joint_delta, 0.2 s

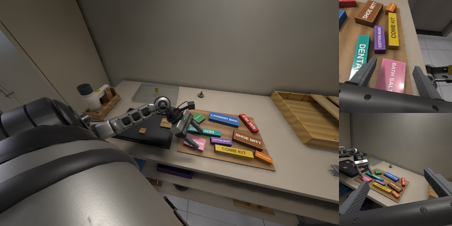R joints -4 27 62 137 -60 90 -51, 283 -287 330, 60 80 -7, 74 -52 43, 110. L joints 2 43 -11 118 -99 68 -47, 385 148 65, 24 -75 -61, -95 -30 0, 73. Torso joints 377. Base. Head 42 44. Camera 101 55 474, 54 48 -69, 67 -74 0

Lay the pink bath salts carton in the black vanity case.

L501482477481478484489500 B500500500 E499500
